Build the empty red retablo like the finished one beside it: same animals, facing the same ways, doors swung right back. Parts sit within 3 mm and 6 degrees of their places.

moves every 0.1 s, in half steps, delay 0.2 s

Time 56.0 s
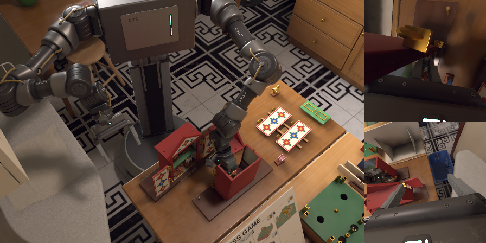C554 R447746392541571442419500442110e361700418 L540814398510591459442539572015e571711455

L502500505502498501500
L501500503505500503500
L501500498509500505500
L500502496513502505500
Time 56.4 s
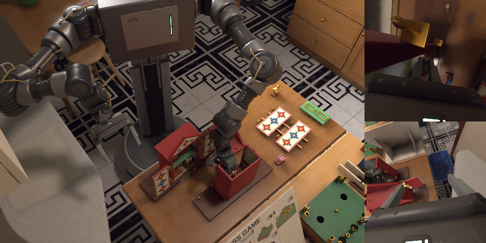C554 R447746392541571442419500442110e361700418 L540814399510591461442537572015e571711456

L499504493517502502500
L499506493517500498500
L498508495515500494500
L497506496508500493500
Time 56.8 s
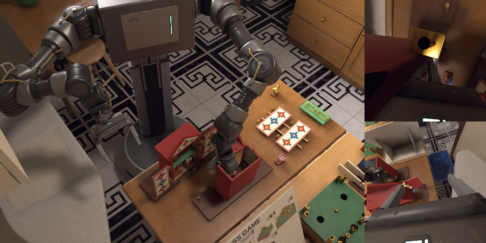C554 R448746392541571442419500442110e361700418 L540815398508595471442528576015e568711454

hold
L500500500499500502500
hold
hold
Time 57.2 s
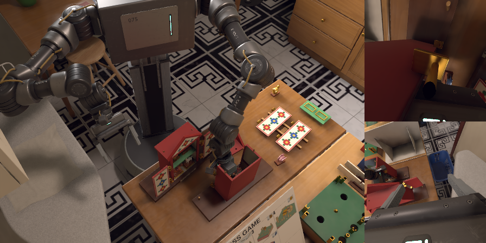C554 R447746392541571442419500442110e361700418 L540815397510596474442527577015e564711452

L500500500498500499500
hold
hold
hold
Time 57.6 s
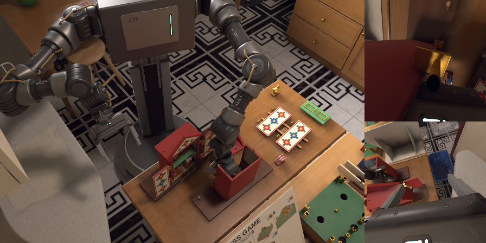C554 R447746392541571442419500442110e361700418 L540815397510596473442527577015e565711452

L500502500
hold
hold
L498502499500500500510
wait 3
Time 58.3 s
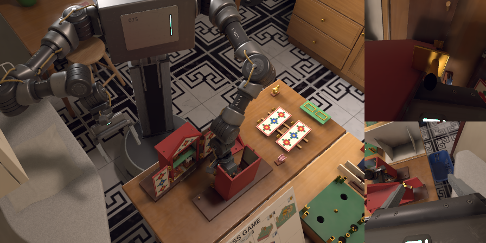C554 R447746392541571442419500442110e361700418 L539816397510596473442527577024e564711452

L502500501
hold
hold
hold
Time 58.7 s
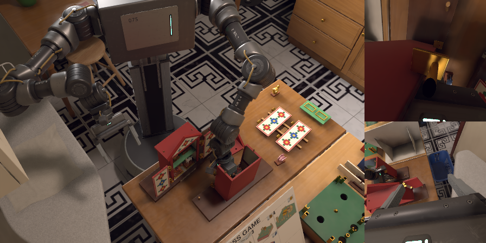C554 R447746392541571442419500442110e361700418 L540816397510596473442527577025e564711452

L498482504
L495466509
L494456511
L495458513
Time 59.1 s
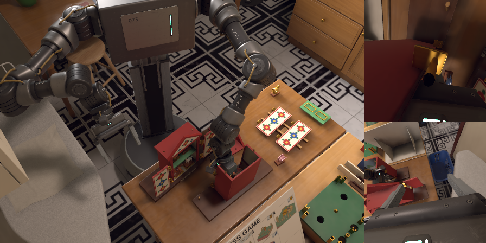C554 R447746392541571442419500442110e361700418 L539812398510596473442527577025e566709452

L496454511
L496450511
L494440511
L493430512
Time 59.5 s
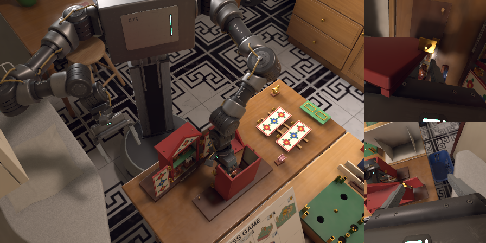C554 R447746392541571442419500442110e361700418 L538803400510596473442528577025e569702453

L492424514
L493426517
L498434533
L506444551
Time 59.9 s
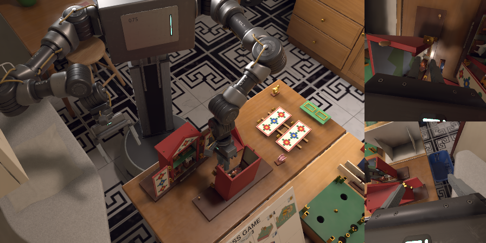C554 R447746392541571442419500442110e361700418 L537788403510596473442528577025e571691455

L531464572
L556484586e569476549
L576500590500492500500
L585508586497480501500
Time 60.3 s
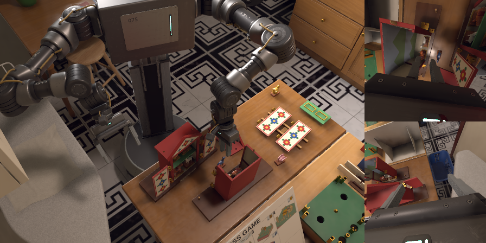C554 R447746392541571442419500442110e361700418 L544780418510596473442528577025e581684462

L589512579493456501500
L591514575487434499500
L594514575483420498500
L595516573482418499500e537508541
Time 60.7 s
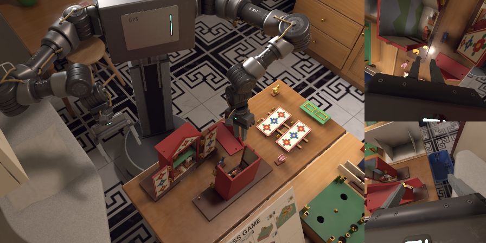C554 R448746392541571442419500442110e361700418 L560782433518594472423531556025e595686474

L599518573482416499500e533508539
L602518572482416499511e532510541
L600520571482418499500
L600522571482418499500
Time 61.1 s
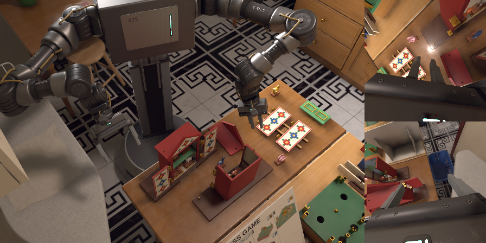C554 R447746392541571442419500442110e361700418 L580786447534591475406535501025e603688482

L600522571482416499500
L599522568482416499500
L599524568482418499500
L598526568482418499500e529514559
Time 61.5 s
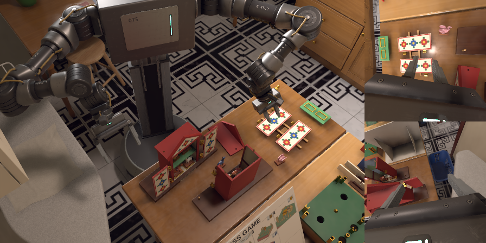C554 R447746392541571442419500442110e361700418 L601790462545588487423531445036e611692494

L598526566482418499500
L599526564482418499500
L598528563482418499500
L597532560482418499500
